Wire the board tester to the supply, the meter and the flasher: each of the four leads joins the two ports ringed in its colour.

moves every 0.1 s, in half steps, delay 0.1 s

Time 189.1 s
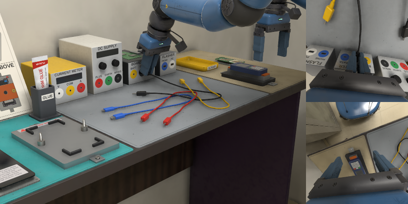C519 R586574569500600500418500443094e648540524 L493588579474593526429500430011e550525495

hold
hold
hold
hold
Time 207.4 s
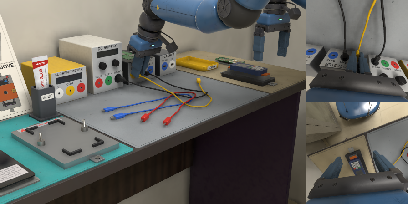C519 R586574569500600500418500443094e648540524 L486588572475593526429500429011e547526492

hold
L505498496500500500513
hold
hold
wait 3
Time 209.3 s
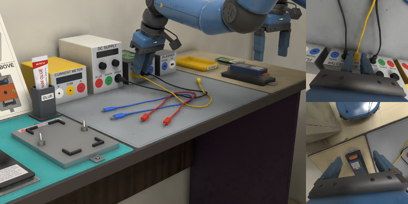C519 R587574568500600500418500443094e648540524 L489583569474593525431500428024e550529488

L492480443500466500508
L478490427500450500500
L466498415500436500500
L462504409500430500500
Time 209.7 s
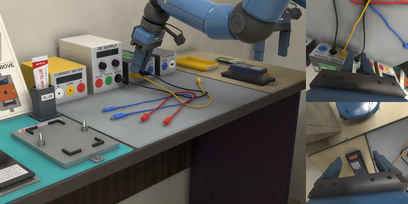C519 R587574568500600500418500443094e648540524 L485581553467593514461501408032e553533482

L462508406500428500500
L462506406498428501500
L464506405497428500500
L466506411500430500500
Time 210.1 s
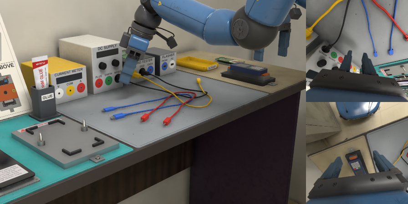C519 R587574568500600500418500443094e648540524 L477582532465593494516500401032e552535477

L469508418500436500500
L476512435500450500500
L485514456498466501500
L492512476498482501500
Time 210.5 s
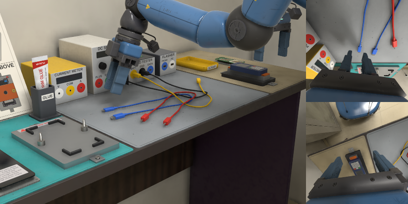C519 R587574568500600500418500443094e648540524 L471586517470593481554500416032e549535475

L497508492500494500500
hold
hold
L502500499
hold
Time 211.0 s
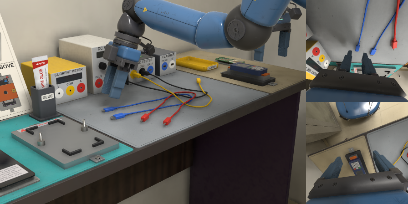C519 R587574568500600500418500443094e648540524 L471586516470593481555500416032e549534475

L500500500
hold
hold
hold
L500506500
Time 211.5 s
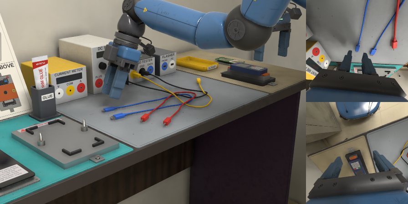C519 R587574568500600500418500443094e648540524 L471586516470593481555500416032e549534475

L500512500
L500520500
L498526501
L498526501
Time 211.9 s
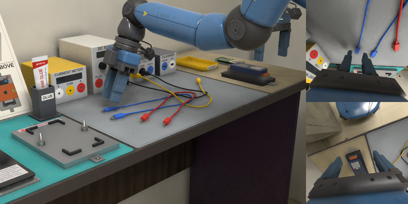C519 R587574568500600500418500443094e648540524 L471591517470593481555500416032e549534475

L500522500
L502516499
L500508500
L500504500
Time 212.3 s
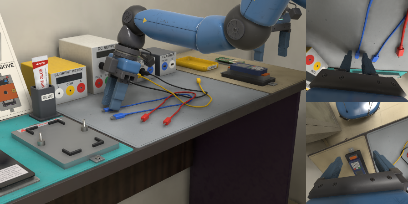C519 R587574568500600500418500443094e648540524 L471595517470593481555500416032e548534475

hold
hold
L500498500500498500468
hold
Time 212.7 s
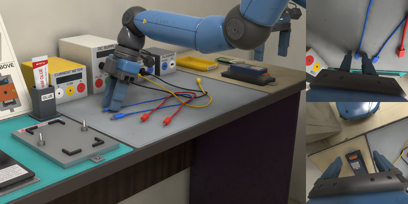C519 R587574568500600500418500443094e648540524 L471595517470593480555500417032e548534475

hold
hold
hold
hold
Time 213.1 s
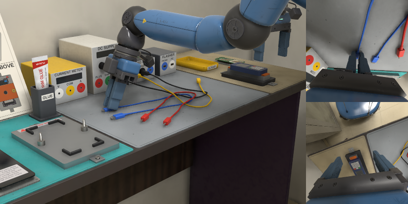C519 R587574568500600500418500443094e648540524 L471595517470593480555500417012e548534475

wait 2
L502492499
L502482499
L500466500500502500500
L502452503500504500500
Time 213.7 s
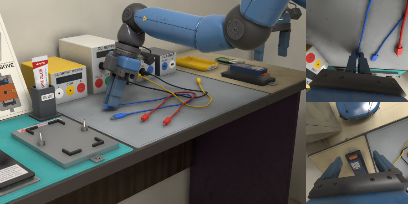C519 R587574568500600500418500443094e648540524 L471590517470593481555500416012e549534475

L512450519500512500500
L522456539500524500500
L534470562499540498500
L545484584499552498500
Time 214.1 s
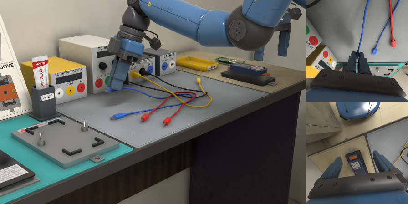C519 R587574568500600500418500443094e648540524 L477581527466593488533500406012e551535476

L551492599500560500500
L556496605501566502500
L559496606500566500500
L561496604502566499500
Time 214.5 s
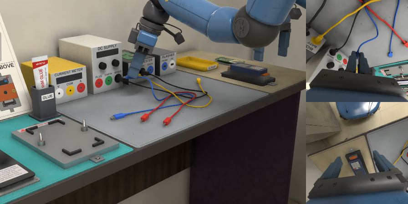C519 R587574568500600500418500443094e648540524 L487580548464593503490499400012e555534481

L560498603502566499500
L560498603500566500500
L554502595500560500500
L545510584502552499500
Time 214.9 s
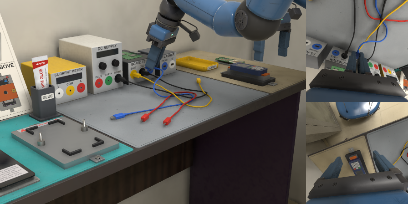C519 R587574568500600500418500443094e648540524 L500580570470593519444499417012e556531489

L528520564502536499500
L511528544502522499500
L496528525502510499500
L491524514
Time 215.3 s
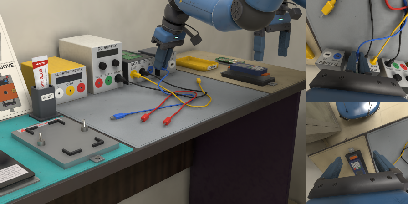C519 R587574568500600500418500443094e648540524 L503586582475593526429500429012e554527495

L490514507500500500500
L494504505
hold
hold
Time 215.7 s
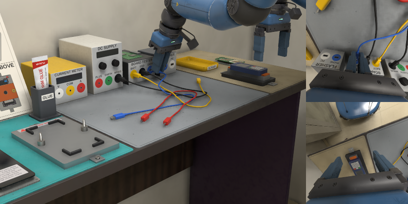C519 R587574568500600500418500443094e648540524 L502587583475593526429500430012e553525497

hold
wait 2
L497500500
L494500502
L492500506
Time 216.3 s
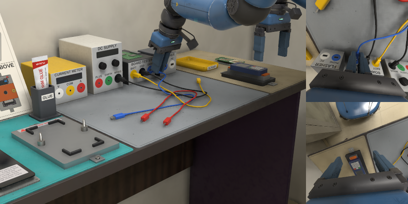C519 R587574568500600500418500443094e648540524 L501588583475593526429500430012e553525497

L490500510
L488500514
L483498518
L480498520
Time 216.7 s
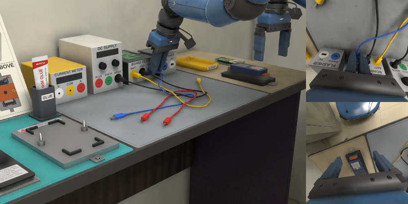C519 R587574568500600500418500443094e648540524 L500588585476594525429500430012e551522501

L480498520
L482498516
hold
hold
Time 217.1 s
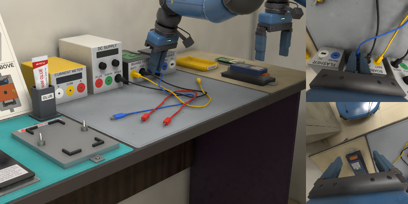C519 R587573568500600500418500443094e648540524 L499588585477594523429500430012e550520502

L488500511
L494498505
L500498500
L505498494
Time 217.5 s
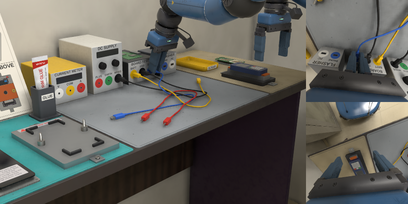C519 R587574568500600500418500443094e648540524 L499588585476594525429500429012e551522500

hold
L505498494
hold
hold
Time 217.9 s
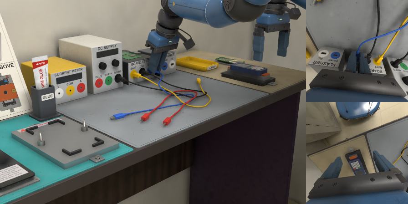C519 R586574569500600500418500443094e648540524 L499588585474593526429500430012e552524499

L505498494499500498513
hold
hold
hold
hold
